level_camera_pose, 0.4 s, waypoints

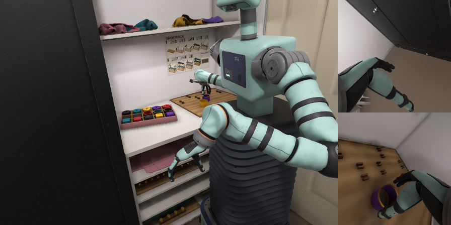R 237 531 1519, 0 100 -1, 64 0 77, 71, tips 13 -3 105, 18 81 105, 3 81 106. L 17 428 508, 0 100 0, 97 0 24, 81, tips 13 10 103, 18 -89 104, 3 -90 105. Base. Camera 590, -4 40 92, 100 9 0
R559633630500600499564500577071t500500500i500500500m500500500 L504607377500600500597500524081t500500500i500500500m500500500 B500500500

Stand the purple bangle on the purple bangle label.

R559635630500600499564500577071t500502500i500499500m500499500
